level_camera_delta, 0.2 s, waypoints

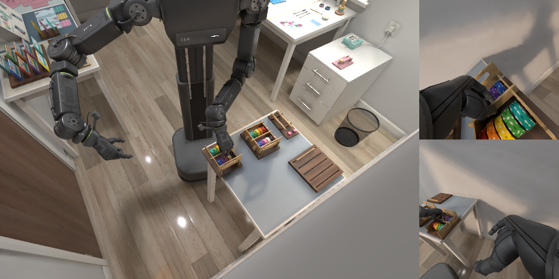R -307 734 426, 45 77 45, 53 18 -83, 39, tips 12 4 104, 12 74 105, 5 37 62, -8 34 56, -18 33 50. L 68 922 515, 0 100 -6, -47 5 88, 1, tips 12 -33 105, 18 -47 105, 4 -46 104, -8 -34 56, -18 -33 50. Base. Camera 986, 1 84 54, 100 -1 0

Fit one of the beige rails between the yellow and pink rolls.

R500500500500500500501t500500500i500500500m500500500r500500499l500500500 L500498501500500500503t500501500i500498500m500498500l500500500 B500500500
